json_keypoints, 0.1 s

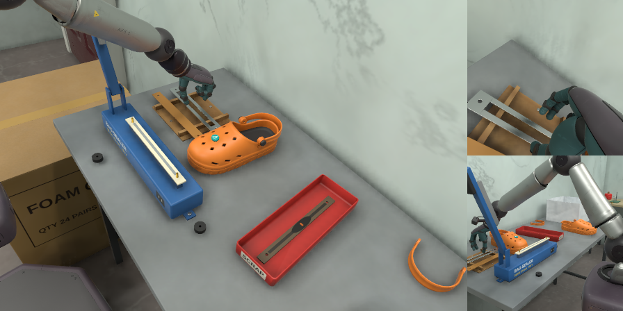R 688 16 859, 2 3 -100, 99 -13 2, 43, tips 15 18 124, 24 76 126, 7 75 125, -9 40 65, -21 39 59. Camera 144 -644 1468, 54 47 -70, 73 -68 9
{"arm": {"points": [684.9, 12.8, 979.4, 656.4, 20.0, 858.8, 718.8, 12.1, 860.0], "thumb": [15.2, 17.7, 124.3], "index": [23.8, 75.9, 125.5], "middle": [6.6, 75.3, 124.8], "ring": [-9.5, 39.8, 65.3], "little": [-21.3, 39.0, 59.5]}}

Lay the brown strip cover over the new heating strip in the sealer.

{"arm": {"points": [665.5, 15.1, 1024.2, 636.3, 21.0, 903.8, 698.7, 13.8, 904.7], "thumb": [14.9, 17.4, 124.3], "index": [23.8, 76.5, 125.5], "middle": [6.6, 74.9, 124.7], "ring": [-9.5, 39.8, 65.5], "little": [-20.6, 38.9, 59.2]}}
